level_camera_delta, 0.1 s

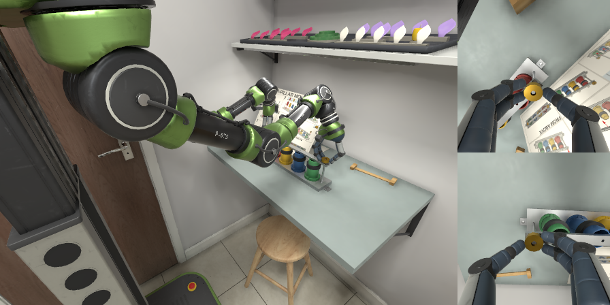R 341 488 717, 0 100 1, -65 -1 76, 25, tips 0 -22 144, 12 20 146, -12 20 145. L 162 488 996, -1 100 -1, 37 1 93, 25, tips 0 22 144, 12 -21 146, -12 -20 146. Base. Camera 1484, -4 52 85, 100 8 0

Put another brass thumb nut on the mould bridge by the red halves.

R500499498499422499501t500498501i500501500m500500500 L501499501502422500501t500502500i500500500m500500500 B500500500
